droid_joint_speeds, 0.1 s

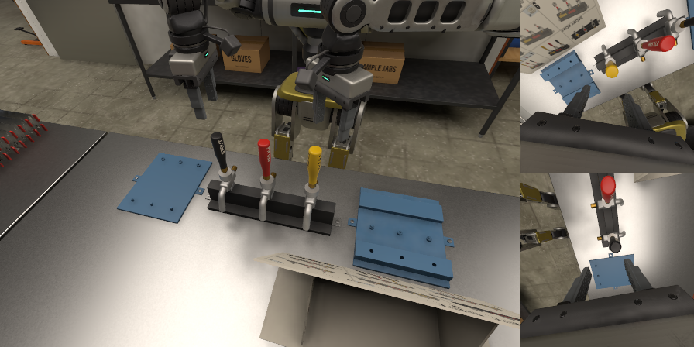R joints 129 23 -121 85 -54 82 128, 476 -117 1163, 1 0 -100, 98 19 1, 60. L joints 110 36 -94 97 -73 96 -153, 444 142 1146, 0 0 -100, -56 -83 0, 60. Torso joints 479. Base. Camera 896 223 1498, -60 -33 -73, -40 91 -8

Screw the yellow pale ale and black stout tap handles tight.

[0.07, 0.25, 0.08, 0.25, -0.08, 0.16, -0.60, 0.46, 0.13, 0.30, 0.02, 0.33, 0.10, 0.07, 0.64, 0.46, 0.000, 0.000, 0.000, 0.00]
